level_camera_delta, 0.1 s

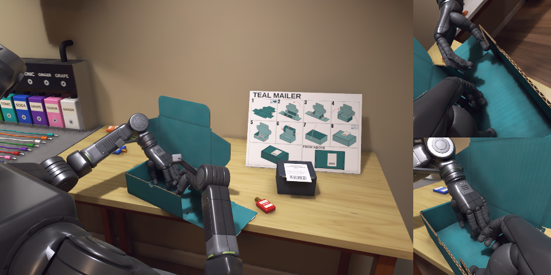R -107 549 850, -60 77 20, 13 -16 98, 42, tips 14 19 124, 21 76 125, 4 76 125, -13 76 122, -28 79 109. L -165 590 951, 1 100 0, -82 1 57, 41, tips 15 -19 124, 21 -75 125, 4 -75 125, -13 -76 122, -27 -77 109. Base. Camera 608, -1 40 92, 100 2 0

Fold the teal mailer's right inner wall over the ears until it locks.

R505487505500500500506t501494500i500501500m500501500r500503500l500501500 L500511500499500499498t496498500i500500501m500500500r500500500l500500500 B500500500
